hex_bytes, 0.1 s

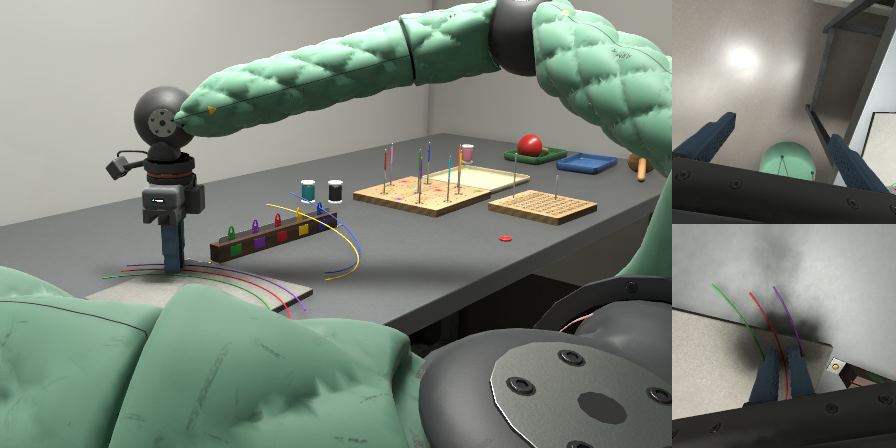R -230 376 1092, 0 100 1, 10 -1 99, 13. L -472 230 824, 0 100 0, 72 0 70, 110. Camera 398, 0 28 96, 100 -1 0

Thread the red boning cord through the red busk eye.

7FC7FE80A800800800FFF800800800800800800000
